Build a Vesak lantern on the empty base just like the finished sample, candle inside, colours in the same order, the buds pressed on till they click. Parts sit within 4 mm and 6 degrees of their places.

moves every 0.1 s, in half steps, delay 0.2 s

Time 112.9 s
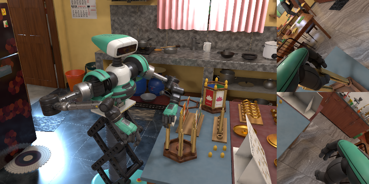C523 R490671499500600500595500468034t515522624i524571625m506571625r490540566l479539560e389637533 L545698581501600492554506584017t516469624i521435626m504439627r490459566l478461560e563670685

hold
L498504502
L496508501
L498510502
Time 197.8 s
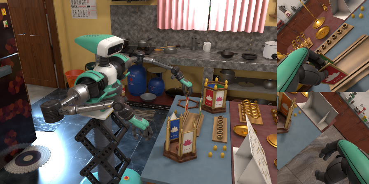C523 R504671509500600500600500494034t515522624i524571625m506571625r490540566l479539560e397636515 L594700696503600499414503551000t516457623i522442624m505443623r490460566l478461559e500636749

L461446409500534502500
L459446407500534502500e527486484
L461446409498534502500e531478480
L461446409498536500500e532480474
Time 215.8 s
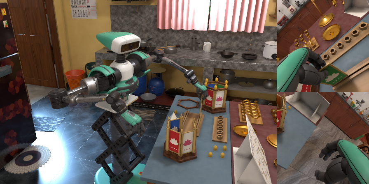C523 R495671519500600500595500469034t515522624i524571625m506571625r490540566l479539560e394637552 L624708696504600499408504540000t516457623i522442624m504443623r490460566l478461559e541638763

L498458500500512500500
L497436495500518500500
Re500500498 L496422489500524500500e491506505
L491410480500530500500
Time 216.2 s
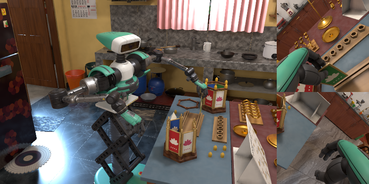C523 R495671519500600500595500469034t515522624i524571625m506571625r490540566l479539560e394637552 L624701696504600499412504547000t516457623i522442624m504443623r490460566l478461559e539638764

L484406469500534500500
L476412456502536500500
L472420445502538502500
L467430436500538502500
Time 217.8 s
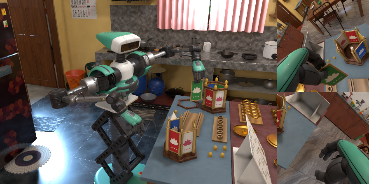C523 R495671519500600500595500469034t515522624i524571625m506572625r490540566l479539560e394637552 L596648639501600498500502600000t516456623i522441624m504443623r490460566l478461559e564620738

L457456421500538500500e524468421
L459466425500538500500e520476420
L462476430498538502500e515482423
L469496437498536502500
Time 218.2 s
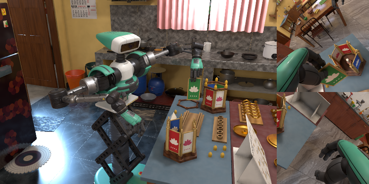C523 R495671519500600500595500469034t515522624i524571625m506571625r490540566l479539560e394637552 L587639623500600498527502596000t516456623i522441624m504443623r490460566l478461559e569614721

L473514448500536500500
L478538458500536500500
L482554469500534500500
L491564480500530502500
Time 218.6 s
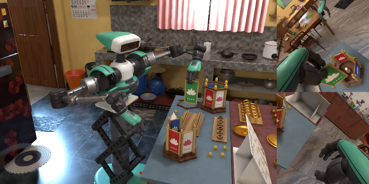C523 R495671519500600500595500469034t515522624i524571625m506571625r490540566l479539560e394636552 L581641611499600498552502585000t516456623i522441624m504443623r490460566l478461559e572614706

L495564491500524500500
L498554498498516500500e505520491
L500538500498510500500e503510496
L500518502500506500500
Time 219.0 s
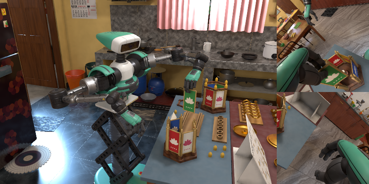C523 R495671519500600500595500469034t515522624i524571625m506572625r490540566l479539560e394636552 L580654608498600498567502574000t516456623i522441624m504443623r490460566l478461559e574620701

hold
hold
hold
hold
hold
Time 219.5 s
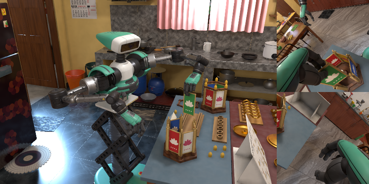C523 R495671519500600500595500469034t515522624i524571625m506572625r490540566l479539560e394636552 L580657608498600498569502572000t516456623i522441624m504443623r490460566l478461559e574621701

hold
hold
L498504502498500500500
L495508503496500501500
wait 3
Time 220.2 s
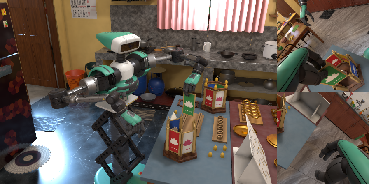C523 R495671519500600500595500469034t515522624i524571625m506571625r490540566l479539560e394636552 L580658608498600497569504572000t516456623i522441624m504443623r490460566l478461559e574622703

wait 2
L498506500
L498514500
L498520500
L500524500
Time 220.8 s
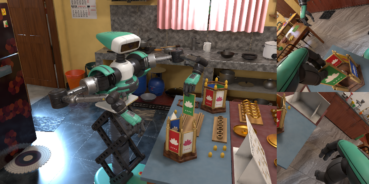C523 R495671519500600500595500469034t515522624i524571625m506572625r490540566l479539560e394636552 L579659608498600497569504572000t516456623i522441624m504443623r490460566l478461559e574622703

L500526500
L500524500
L500522500
L500520500
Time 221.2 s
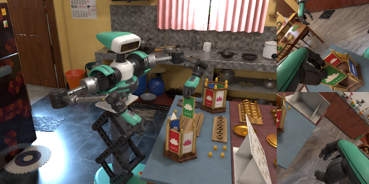C523 R495671519500600500595500469034t515522624i524571625m506571625r490540566l479539560e394636552 L579664608498600497569504572000t516456623i522441624m504443623r490460566l478461559e575625703

L500512500
hold
hold
L500518502
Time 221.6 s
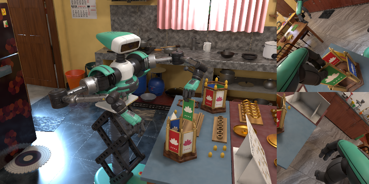C523 R495671519500600500595500469034t515522624i524571625m506572625r490540566l479539560e394636552 L579667608498600497569504572000t516456623i522441624m504443623r490460566l478461559e575626703

L500538502498500500500e501510506
L502560502e501516508
L502572502
L500584500
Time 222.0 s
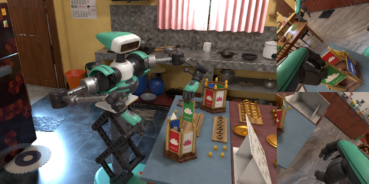C523 R495671519500600500595500469034t515522624i524571625m506571625r490540566l479539560e394636552 L579673608498600496569504572000t516456623i522441624m504443623r490460566l478461559e575628704

L498588500
L500586500
L500580500e501528494
L500566500
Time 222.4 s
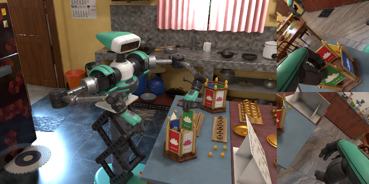C523 R495671519500600500595500469034t515522624i524571625m506571625r490540566l479539560e394636552 L579691608498600496569504572000t516456623i522441624m504443623r490460566l478461559e575636703

L500550502
L500536500
L498528500
L498516500
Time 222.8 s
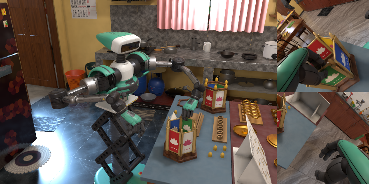C523 R495671519500600500595500469034t515522624i524571625m506572625r490540566l479539560e394637552 L580704608498600496569504572000t516456623i522441624m504443623r490460566l478461559e575641702

hold
hold
Lt500492497i500503499m500503499
Lt500497499i500501500m500501500
L500502502t500501500i500499500m500499500
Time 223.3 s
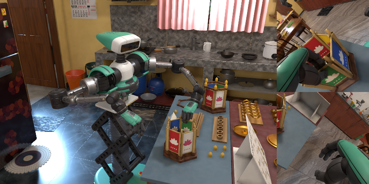C523 R495671519500600500595500469034t515522624i524571625m506571625r490540566l479539560e394637552 L579707608498600496569504572000t516456623i522441624m504443623r490460566l478461559e575642702

Lt500502500i500499500m500499500
L500502500t500502500i500498500m500498500
Lt500502500i500498500m500497500
Lt500506500i500495500m500495500
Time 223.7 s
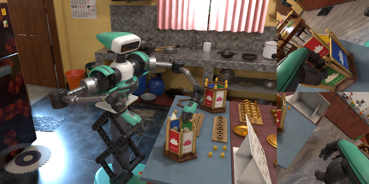C523 R495671519500600500595500469034t515522624i524571625m506571625r490540566l479539560e394637552 L579707608498600496569504572003t516458623i522440625m504441624r490460566l478461559e575642702

Lt499510501i501496500m501495501
Lt499509501i501498501m502497502
Lt499506501
Lt500503500i501501500
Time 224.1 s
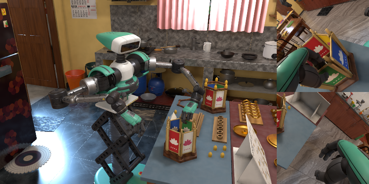C523 R495671519500600500595500469034t515522624i524571625m506571625r490540566l479539560e394637552 L579707608498600496569504572015t516466624i522435625m504436624r490460566l478461559e575642702

Lm501500500
Lt500501500
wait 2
L500484500
L500470500
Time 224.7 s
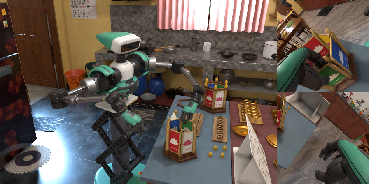C523 R495671519500600500595500469034t515522624i524571625m506571625r490540566l479539560e394637552 L579707608498600496569504572020t515470624i524436625m506435625r490460566l478461559e575642702

L500458500
L500456502e502478502
L502462502e499478506
L500472500
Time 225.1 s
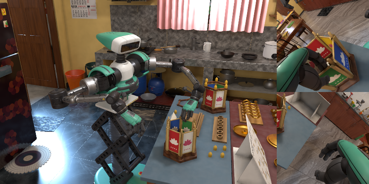C523 R495671519500600500595500469034t515522624i524571625m506572625r490540566l479539560e394637552 L579701608498600496569504572020t515470624i524436625m506435625r490460566l478461559e575638703

L500486500
hold
L500500500
hold
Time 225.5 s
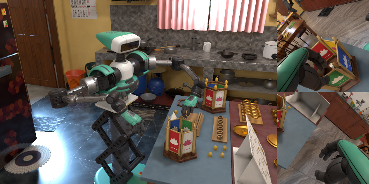C523 R495671519500600500595500469034t515522624i524571625m506571625r490540566l479539560e394636552 L579696608498600496569504572020t515470624i524436625m506435625r490460566l478461559e575637703

Li500499500
Lt500505501i500494502m500504498
Lt500517502i498480503m499515486
Lt500531501i496470501m499521468
Lt501532499i493468497m500514460
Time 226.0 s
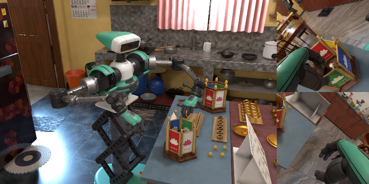C523 R495671519500600500595500469034t515522624i524571625m506571625r490540566l479539560e394636552 L579696608498600496569504572027t515476625i523428627m506442621r490460566l478461559e575637703

Lt500526497i494478496m501505466
Li496489497
Lm500500492
hold
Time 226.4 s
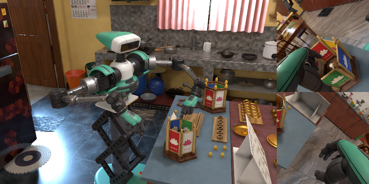C523 R495671519500600500595500469034t515522624i524571625m506571625r490540566l479539560e394636552 L579696608498600496569504572070t515510624i516395624m506456577r490460566l478461559e575637703

hold
Le500516502
Le500532502
Le497542504
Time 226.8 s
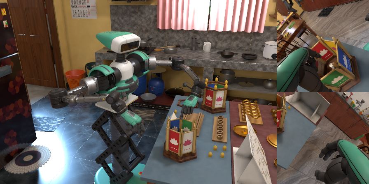C523 R495671519500600500595500469034t515522624i524571625m506571625r490540566l479539560e394636552 L579696608498600496569504572072t515512623i516395624m506456574r490460566l478461559e575638703

L500498500e496542501
Le494542501
Le494536499
hold
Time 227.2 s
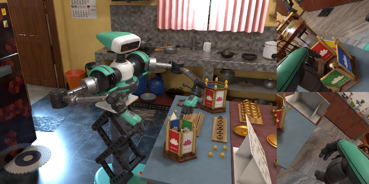C523 R495671519500600500595500469034t515522624i524571625m506572625r490540566l479539560e394636552 L579696608498600496569504572072t515512623i516395624m506456574r490460566l478461559e575647704

hold
hold
hold
L500480500500494500500t500491501i499504501
L502458502500488500500t500485502i499509502
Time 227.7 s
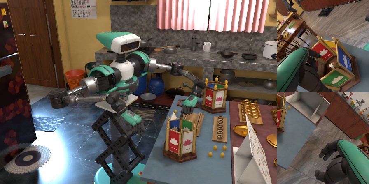C523 R495671519500600500595500469034t515522624i524571625m506571625r490540566l479539560e394637552 L579696608498600496569504572072t515512623i516395624m506456574r490460566l478461559e574649704

L503438507500482500500t500485499i499511501
L502430512500476502500t500488494i500513497
L508424526498470502500t500489487i500511493
L512430540500466500500t501489484i501511486
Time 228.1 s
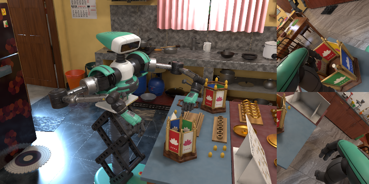C523 R495671519500600500595500469034t515522624i524571625m506571625r490540566l479539560e394637552 L580686609498600496561504579051t515497624i515406626m506456574r490460566l478461559e574645708

L516444553500462500500t501491488i501511485
L519460563500462500500t501488494i501510490
L523476574500464502500t501490498i501510496e475480583
L526488583500464500500t501496499i501506499e467482588
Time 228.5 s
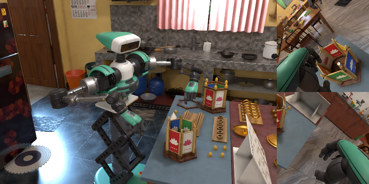C523 R495671519500600500595500469034t515522624i524571625m506571625r490540566l479539560e394637552 L582673618499600495539505592029t516483607i516422610m506456574r490460566l478461559e572640722

L527500591502462500500i501505500e456488594
L528508595500464500500t500501500i501503500
L528512595500464502500i500503500
L528512595502464502500t500498500i500501500
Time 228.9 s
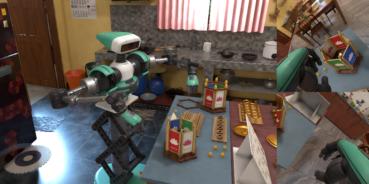C523 R495671519500600500595500469034t515522624i524571625m506571625r490540566l479539560e394636552 L587671636501600495512505599019t517477606i517430608m506456574r490460566l478461559e563637742

L530510595502462500500i500503499m500500499
L530510595500462500500i500501500m501500500
L530510595500464500500i500502500
L528510595502464500500t500499500i500499500m500500501
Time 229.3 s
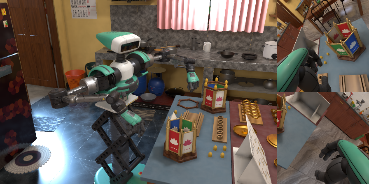C523 R495671519500600500595500469034t515522624i524571625m506571625r490540566l479539560e394636552 L593674657502600495484505599016t517475606i517433607m506456574r490460566l478461559e548634757

L528510595502464500500t500499500
L531510594500464500500e436490535
L530510595500462500500e437494531
L530510595500462502500
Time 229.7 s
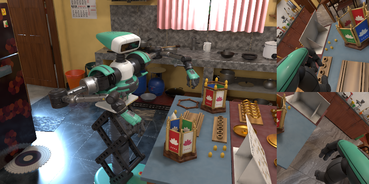C523 R495671519500600500595500469034t515522624i524571625m506571625r490540566l479539560e394636552 L599676677503600496459505591015t517474606i517433608m506456574r490460566l478461559e534631766

L530510595500462502500
L530514595502464500500
L530510595502464500500
L530510595502462502500
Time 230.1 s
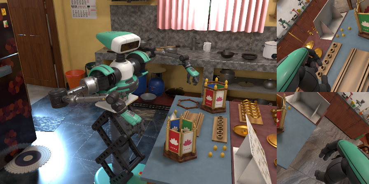C523 R495671519500600500595500469034t515522624i524571625m506571625r490540566l479539560e394636552 L605678698503600496435505576015t517474606i517432608m506456574r490460566l478461559e522629771

L530510595502462502500
L530510595500462500500e471496506
L530510595500464500500e479498503
L530510595502464502500e486496502
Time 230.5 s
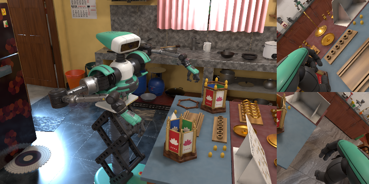C523 R495671519500600500595500469034t515522624i524571625m506572625r490540566l479539560e394636552 L611681718503600497417504556015t517474606i517432608m506456574r490460566l478461559e515627772

L530510595502462502500e492494501
L530510595502462500500
L530510595502464500500
L530510595502464502500
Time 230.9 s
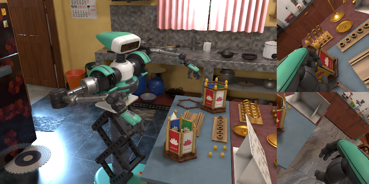C523 R495671519500600500595500469034t515522624i524571625m506571625r490540566l479539560e394636552 L617683739503600498405503531015t517474606i517432608m506456574r490460566l478461559e513626772

L529514591502462502500
L527522587502462500500
L525534578502462500500
L522544570502462500500
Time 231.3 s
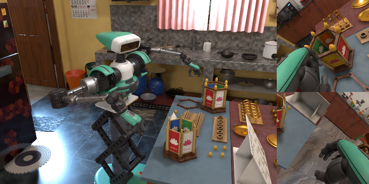C523 R495671519500600500595500469034t515522624i524571625m506571625r490540566l479539560e394636552 L622686759502600499400502504015t517474606i517432608m506456574r490460566l478461559e516625772

L520558558502464500500
L517572549502464500500
L513588536502462500500e540518490
L508600526502464500500e542524488
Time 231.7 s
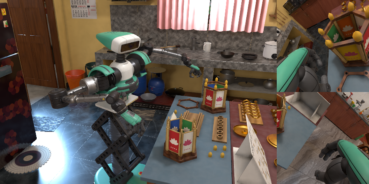C523 R495671519500600500595500469034t515522624i524571625m506571625r490540566l479539560e394636552 L627696774501600500403501477015t517474606i517432608m506456574r490460566l478461559e522626770

L504606511500466500500
L502610502500468500500
L500610498502470500500
L499604496502472500500
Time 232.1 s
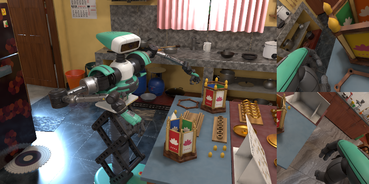C523 R495671519500600500595500469034t515522624i524571625m506571625r490540566l479539560e394636552 L628717779500600500412500452015t517474606i517432608m506456574r490460566l478461559e532631767

L499592496500476498500
L501576496500480498500
L498554498500486500500
L498536498502490500500
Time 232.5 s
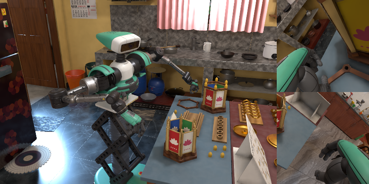C523 R495671519500600500595500469034t515522624i524571625m506571625r490540566l479539560e394636552 L628738779501600500423501436015t517474606i517432608m506456574r490460566l478461559e543638761

L500520500
hold
L500500500
hold
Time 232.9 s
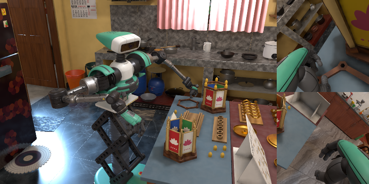C523 R495671519500600500595500469034t515522624i524571625m506571625r490540566l479539560e394636552 L628744779501600501427501432015t517474606i517432608m506456574r490460566l478461559e546641759

L498500500
L498514500
L496528501498500500500
L496538499
L498540500
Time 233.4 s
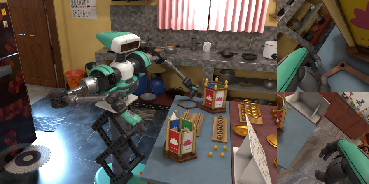C523 R495671519500600500595500469034t515522624i524571625m506572625r490540566l479539560e394636552 L628746778501600501427501432015t517474606i517432608m506456574r490460566l478461559e547642758

L500534500
L500526500
L498514500
hold
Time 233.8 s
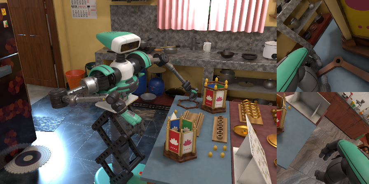C523 R495671519500600500595500469034t515522624i524571625m506572625r490540566l479539560e394636552 L628754779501600500427501432015t517474606i517432608m506456574r490460566l478461559e550646754

hold
L500500500
Lt500497500i500502500
Lt500495500i500504500
hold
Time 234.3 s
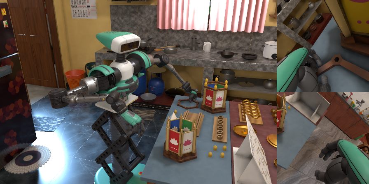C523 R495671519500600500595500469034t515522624i524571625m506571625r490540566l479539560e394636552 L627755779501600500427501432014t517473606i517433607m506456574r490460566l478461559e550646754

Li500504500
Lt500498500i500504500
Li500504500
Lt500498500i500504500
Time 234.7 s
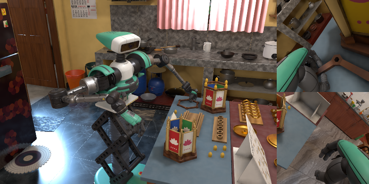C523 R495671519500600500595500469034t515522624i524571625m506571625r490540566l479539560e394636552 L627755779501600500427501432007t517469606i518437607m506456574r490460566l478461559e550646754

Lt500497500i500504500
Li500505500
Lt501499499i501502499
Lt501493496i501507496m500500497r500500498l501500498
Lt502486492i503513492r500500497
Lt502485491i503514491m500500497l501500497
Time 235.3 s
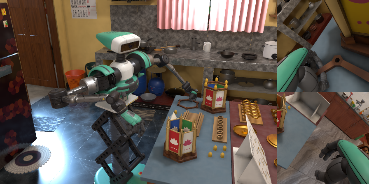C523 R495671519500600500595500469034t515522624i524571625m506571625r490540566l479539560e394636552 L627755779501600500427501432003t518466606i518441607m506456574r490460565l479461559e550646754

Lt501484491i502516491m500500497r500500497
Lm500500497r500500497l500500498
Lm500500497l500500498
Lt502484491m500500497r500500497l500499498
